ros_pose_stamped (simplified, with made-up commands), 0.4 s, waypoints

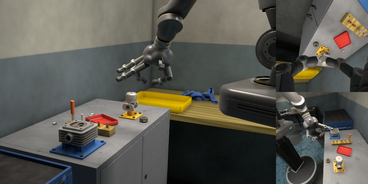R 532 62 201, 44 -10 -89, 60 77 21, 18, tips 0 -22 157, 30 124 158, 0 19 160, -30 124 158. Camera -292 917 436, 70 -68 -22, -69 -72 2
pose: {position: {x: 0.5324, y: 0.0618, z: 0.2009}, orientation: {x: 0.335, y: 0.914, z: 0.030, w: 0.229}}
gripper: {position: 0.0184}
thumb: {thumb_x: 0.0000, thumb_y: -0.0223, thumb_z: 0.1573}
index: {index_x: 0.0303, index_y: 0.1238, index_z: 0.1578}
middle: {middle_x: 0.0000, middle_y: 0.0194, middle_z: 0.1599}
ring: {ring_x: -0.0303, ring_y: 0.1238, ring_z: 0.1578}

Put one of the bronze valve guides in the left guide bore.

pose: {position: {x: 0.5437, y: 0.0865, z: 0.1861}, orientation: {x: 0.515, y: 0.826, z: 0.112, w: 0.198}}
gripper: {position: 0.0188}
thumb: {thumb_x: 0.0000, thumb_y: -0.0224, thumb_z: 0.1575}
index: {index_x: 0.0303, index_y: 0.1250, index_z: 0.1570}
middle: {middle_x: 0.0000, middle_y: 0.0199, middle_z: 0.1601}
ring: {ring_x: -0.0303, ring_y: 0.1250, ring_z: 0.1570}
